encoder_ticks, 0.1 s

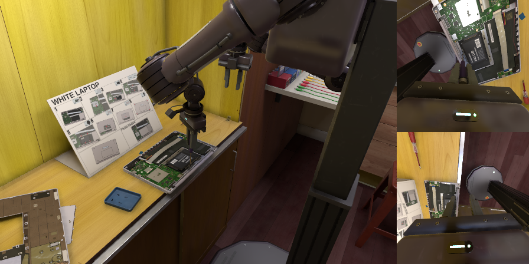R joints -21 5 -12 132 -1 -110 94, 322 -172 1047, 0 -1 -100, -99 -16 0, 32. L joints 46 18 -86 80 -70 -39 23, 369 26 878, 0 0 -100, 86 -50 0, 15. Torso joints 936. Base. Camera -99 800 1501, 42 -73 -54, -85 -52 5
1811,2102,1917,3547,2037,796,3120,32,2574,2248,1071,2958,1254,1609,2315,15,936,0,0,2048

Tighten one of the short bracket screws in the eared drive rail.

1811,2102,1916,3547,2036,796,3121,32,2525,2247,1142,2951,1233,1561,2560,0,936,0,0,2048
